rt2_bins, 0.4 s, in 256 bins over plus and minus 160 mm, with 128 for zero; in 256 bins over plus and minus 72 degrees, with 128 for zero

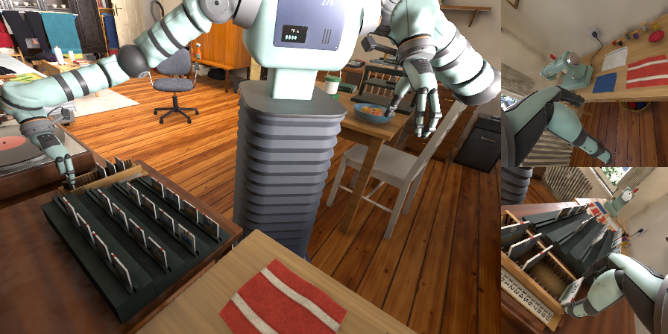R 215 -632 823, -1 -1 -100, 73 68 -2, 35, tips 13 6 105, 13 69 105, 5 38 53. L 389 113 1060, 0 0 -100, -100 0 0, 81, tips 13 10 103, 18 -89 104, 3 -90 105. Base. Camera 807 -256 1217, -84 15 -52, 13 99 7

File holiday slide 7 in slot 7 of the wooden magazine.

0 130 150 143 128 127 128 127 128 126 128 128 132 128 128 128 133 128 128 128 128 128 128 0 128 128 128 128 128 128 128 128 128 128 128 128
